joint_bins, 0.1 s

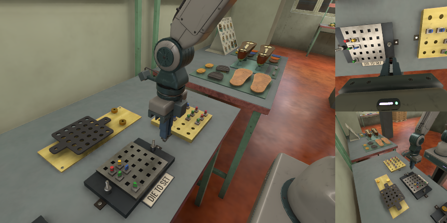R joints -1 22 3 128 -3 30 1, 442 23 107, 0 0 -100, 9 -100 0, 8. Torso joints 545. Base. Camera 208 360 448, 48 -69 -55, -78 -62 9

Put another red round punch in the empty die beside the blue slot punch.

117 129 129 126 127 129 140 0 128 128 128 128
